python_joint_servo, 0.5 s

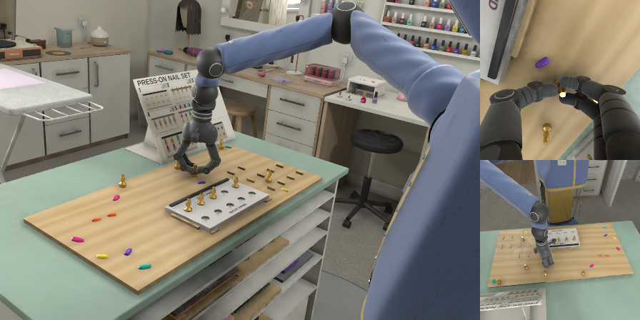R joints 113 42 -125 97 -66 12 127, 818 -324 830, 5 2 -100, 96 29 6, 1, tips 0 -14 159, 15 9 161, -15 10 160. Torso joints 572. Base. Camera 88 861 1443, 41 -83 -37, -88 -47 9
arm.servo_j([1.964, 0.734, -2.178, 1.697, -1.158, 0.209, 2.209])
arm.gripper.move(0.001)
arm.move_thumb(0.000, -0.014, 0.159)
arm.move_index(0.015, 0.009, 0.161)
arm.move_middle(-0.015, 0.010, 0.160)
torso.move(0.572)
base.move(0.000, 0.000, 0.000)

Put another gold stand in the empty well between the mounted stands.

arm.servo_j([1.984, 0.733, -2.189, 1.706, -1.156, 0.221, 2.217])
arm.gripper.move(0.000)
arm.move_thumb(0.000, -0.011, 0.158)
arm.move_index(0.015, 0.008, 0.160)
arm.move_middle(-0.015, 0.008, 0.160)
torso.move(0.571)
